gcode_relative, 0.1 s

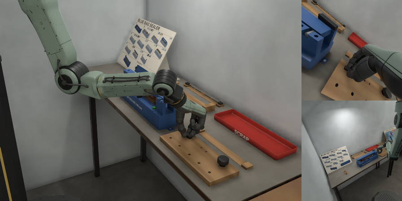R 490 -373 37, 0 0 -100, 100 -9 0, 10, tips 20 41 148, 31 69 150, 8 70 149, -14 49 76. Base. Camera -225 -1154 671, 51 74 -43, 83 -56 2

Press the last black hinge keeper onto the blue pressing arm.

G91 G1 X-0.2 Y0.1 Z5.8 A0.0 B0.0 C0.0 S0.0
